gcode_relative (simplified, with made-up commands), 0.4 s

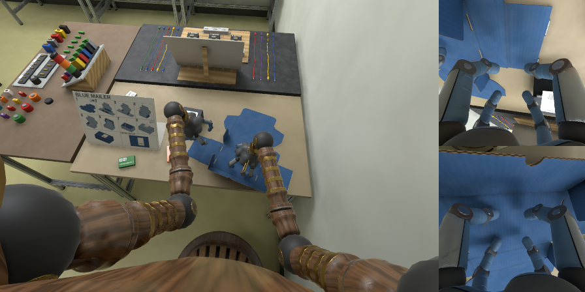R 575 -28 29, 6 25 -97, 86 48 18, 76, tips 0 -48 178, 47 0 179, 0 47 179, -48 3 178. L 689 204 88, 26 -30 -92, -48 79 -39, 74, tips 0 47 179, 47 0 178, 0 -47 179, -47 0 179. Base. Camera 97 10 1021, 49 8 -87, 16 -99 0

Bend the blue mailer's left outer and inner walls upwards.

T1 G91 G1 X0.6 Y0.2 Z-4.2 A0.0 B0.0 C0.0 S72.6
T1 M100 (thumb) 0.0 1.0 0.0
T1 M100 (ring) 1.4 -1.6 -0.1
T2 G91 G1 X-24.3 Y44.8 Z-22.4 A1.0 B0.1 C-2.7 S74.2
